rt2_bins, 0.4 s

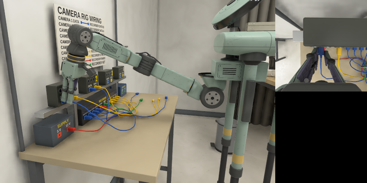R 786 354 179, 27 1 -96, 0 -100 -1, 17. Base. Camera 336 999 381, 25 -94 -23, -97 -26 0

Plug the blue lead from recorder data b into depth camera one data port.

0 128 128 128 127 128 129 187 128 128 128
